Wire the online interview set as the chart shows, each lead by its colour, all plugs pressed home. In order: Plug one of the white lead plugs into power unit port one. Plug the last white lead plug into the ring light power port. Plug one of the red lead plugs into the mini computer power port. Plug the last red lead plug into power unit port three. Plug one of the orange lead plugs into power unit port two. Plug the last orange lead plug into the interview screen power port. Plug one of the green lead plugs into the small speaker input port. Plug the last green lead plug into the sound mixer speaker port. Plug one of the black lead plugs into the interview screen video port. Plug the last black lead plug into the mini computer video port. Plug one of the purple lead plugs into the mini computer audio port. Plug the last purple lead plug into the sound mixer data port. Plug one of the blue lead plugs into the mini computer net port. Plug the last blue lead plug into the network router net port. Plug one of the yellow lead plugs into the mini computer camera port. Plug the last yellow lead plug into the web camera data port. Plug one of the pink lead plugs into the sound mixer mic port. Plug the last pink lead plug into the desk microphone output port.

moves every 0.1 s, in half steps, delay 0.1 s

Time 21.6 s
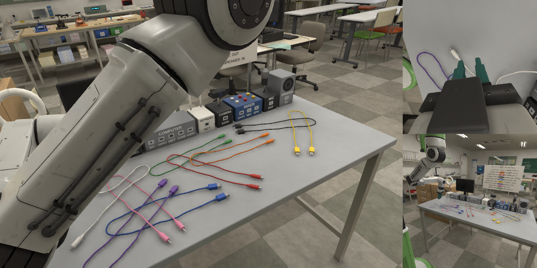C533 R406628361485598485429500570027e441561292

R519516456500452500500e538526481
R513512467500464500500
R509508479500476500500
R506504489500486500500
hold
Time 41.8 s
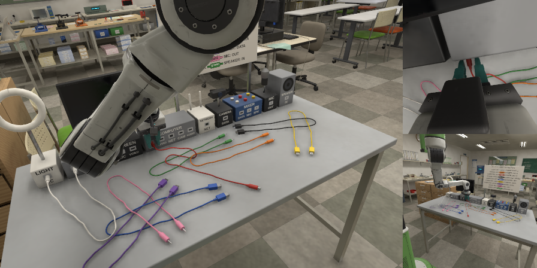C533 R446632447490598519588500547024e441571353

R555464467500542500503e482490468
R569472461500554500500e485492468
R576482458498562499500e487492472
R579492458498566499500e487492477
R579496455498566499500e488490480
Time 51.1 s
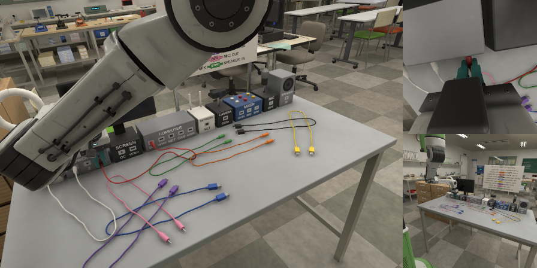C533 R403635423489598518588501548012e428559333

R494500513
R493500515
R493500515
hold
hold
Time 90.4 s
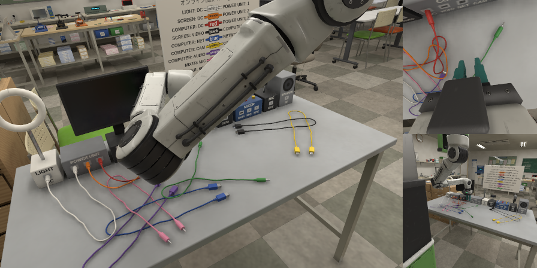C533 R478623434489598519588500548024e478564340

B501458500
B500468500
B500478500
B500489500
hold
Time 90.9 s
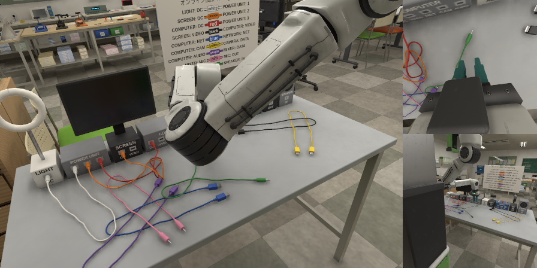C533 R496623443489598519588500548024e495564349

hold
hold
R508500493500510500503
R515502484502522501500
R524502473502536501500
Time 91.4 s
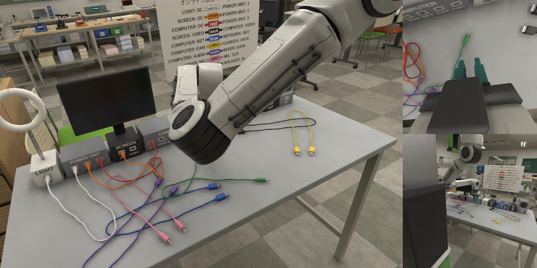C533 R497623444490598519589500546024e496564349

R533502465504548501500
R539504457504558501500
R543504452504562501500
R546504452504564498500
R546504452504566498500
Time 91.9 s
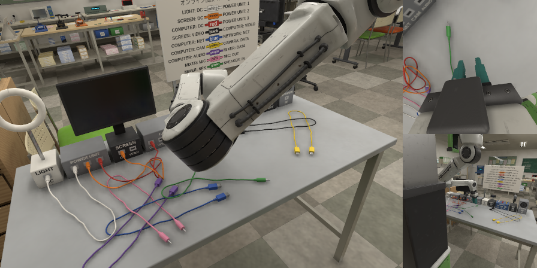C533 R505624434498597525600501503027e495557337

R544506454504566498500
R544506454502564497500
R544504454502564497500
R546504452502566497500
R546504452504566495500
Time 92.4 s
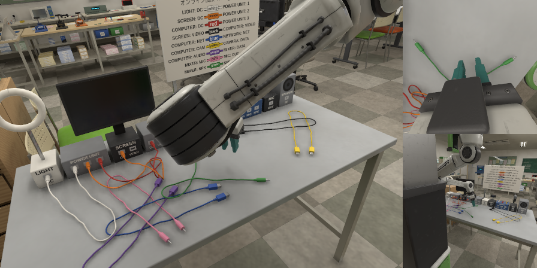C533 R517626421515596524584500446027e493546329

R544506454504566495500
R544508454502566497500
R544512454501564496500
R540514455501562496500
R538516459501560496500
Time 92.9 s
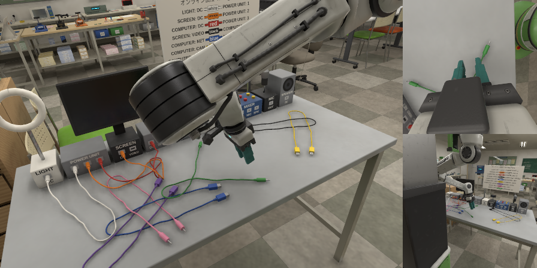C533 R529628409530595513539500408027e488538330

R532514466501550496500
R523512475501538496500
R515508484500524497500
R510506490498514499500
hold
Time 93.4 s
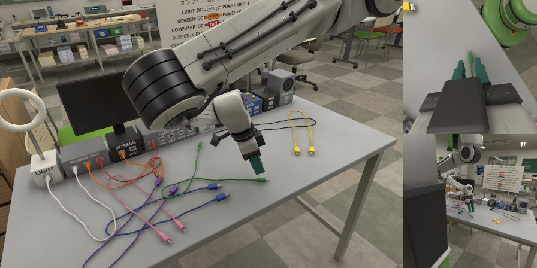C533 R536631401536593500500500400027e485536335

hold
hold
R500514500500504500495
R502530501500508500500
R502538501500510500500
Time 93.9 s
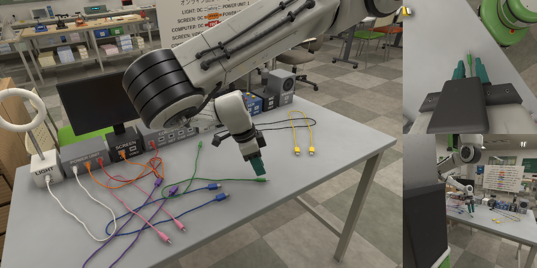C533 R537633400536593498496500400027e485537337

R503540500500508500500
R503536500
R500528500502502501500
R500516500
hold
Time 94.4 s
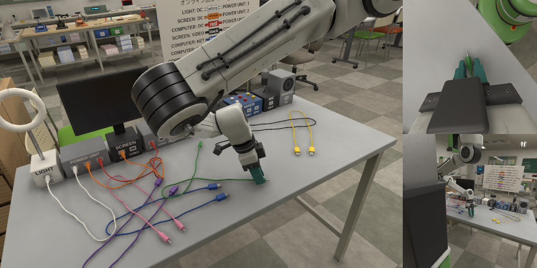C533 R537642401536593496491500400022e486543340

hold
R498498499500500500478
hold
hold
hold
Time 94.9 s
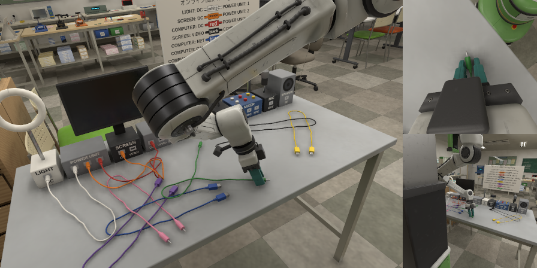C533 R537643401536593497490500400022e486543340

hold
hold
hold
hold
R500482500
R500460503500498500500
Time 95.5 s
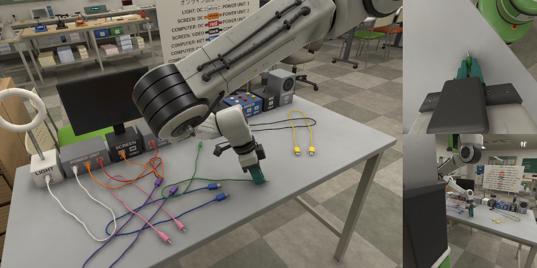C533 R537643401536593497490500400012e486543340

R497434508500492500500
R490414513500486500500
R485394519498476499500
R482382526498468499500
R479376529500466500500
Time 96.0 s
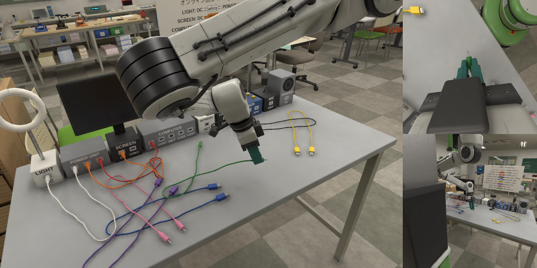C533 R535621404536593501504500400012e483532336

R479376529500466500500
R481376531501464498500e504446470
R481376531501464498500e511468470
R480374532501464498500e507464478
R483376535500462500500e503478490
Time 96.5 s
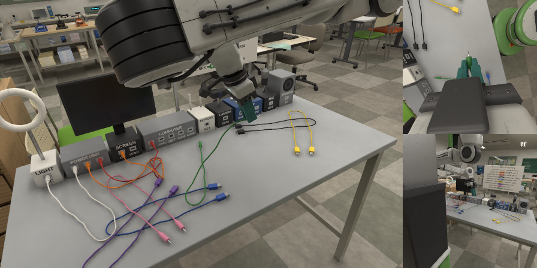C533 R529588412533593513535500406012e483517328

R498384547500456500500e493502515
R520402562501450498500e481524546
R553444575501448498500e467536594
R578488582501448498500e465544638
R592526583501454498500e469544662
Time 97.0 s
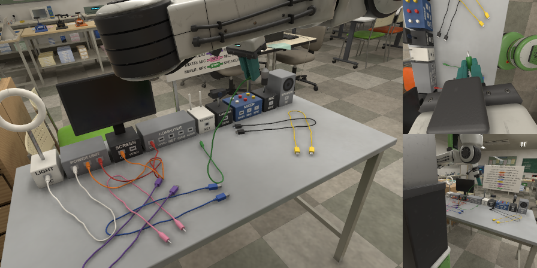C533 R535566426525593525571500429012e480518337

R596544576501460498500
R597552571500464500500
R597554571500464500500
R597554571500464500500
R595554570503464500500
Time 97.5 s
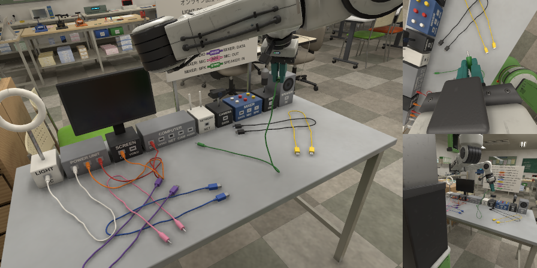C533 R560578446515593532591500458012e478530382

R592554570502464501500
R591556572500464500500
R587558577500464500500
R581560582501464498500e598550588
R567562589503464500500e595540573
